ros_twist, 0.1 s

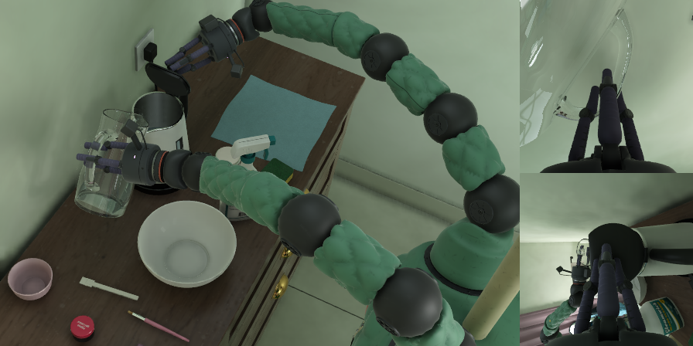R 790 -261 1094, 52 81 -27, 43 -51 -74, 22. L 810 62 1109, 97 16 -20, -23 90 -38, 28. Camera 185 860 2338, 19 -59 -78, -90 -42 10

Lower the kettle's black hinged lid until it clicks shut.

right_twist: {linear: {x: 0.001, y: 0.031, z: -0.007}, angular: {x: -0.38, y: 0.01, z: 0.00}}
right_gripper: {position: 0.000}
left_twist: {linear: {x: -0.012, y: 0.084, z: -0.090}, angular: {x: -0.57, y: -0.02, z: 0.10}}
left_gripper: {position: 0.000}
